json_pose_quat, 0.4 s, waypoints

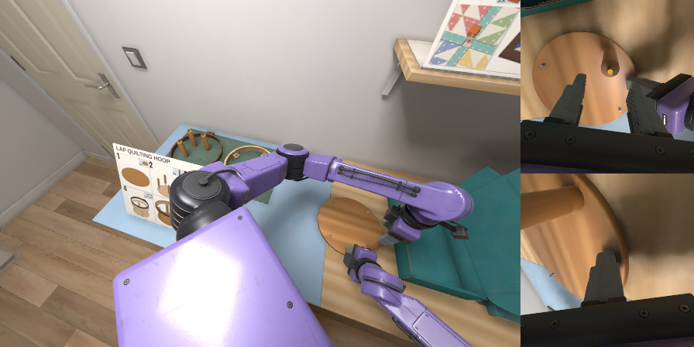R 435 16 877, 44 38 -81, -61 -54 -58, 0. L 505 2 998, 3 -2 -100, -94 -34 -2, 52. Base. Head 58 54. Camera 88 61 1533, 31 51 -80, 85 -52 0
{"right": {"position": [0.435, 0.016, 0.877], "rotation": [0.279, -0.867, 0.393, -0.126], "gripper": 0.000}, "left": {"position": [0.505, 0.002, 0.998], "rotation": [0.001, -0.818, 0.575, -0.019], "gripper": 0.052}, "base": [0.000, 0.000, 0.000], "head": [1.018, 0.935]}

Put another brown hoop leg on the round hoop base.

{"right": {"position": [0.435, 0.016, 0.873], "rotation": [0.274, -0.868, 0.394, -0.125]}, "left": {"position": [0.454, 0.164, 1.055], "rotation": [0.029, -0.918, 0.370, -0.140]}, "head": [1.017, 0.935]}
